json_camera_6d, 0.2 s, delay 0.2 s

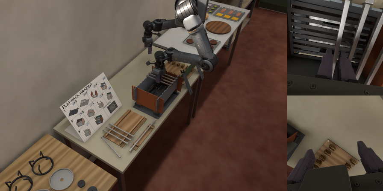R 36 -384 2065, 0 72 69, -28 -66 69, 94. L 112 -113 1852, 0 72 69, 55 -58 60, 16. Base. Camera 1389, 0 -72 -69
{"right": {"position": [0.036, -0.384, 2.065], "rotation": [-0.960, 0.196, -0.200, -0.280, -0.664, 0.693], "gripper": 0.094}, "left": {"position": [0.112, -0.113, 1.852], "rotation": [-0.834, -0.381, 0.399, 0.552, -0.577, 0.602], "gripper": 0.016}, "base": [0.000, 0.000, 0.000]}

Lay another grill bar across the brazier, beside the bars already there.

{"right": {"position": [0.036, -0.384, 2.065], "rotation": [-0.960, 0.196, -0.200, -0.280, -0.664, 0.693], "gripper": 0.094}, "left": {"position": [0.111, -0.122, 1.842], "rotation": [-0.829, -0.386, 0.405, 0.559, -0.574, 0.598], "gripper": 0.022}, "base": [0.000, 0.000, 0.000]}
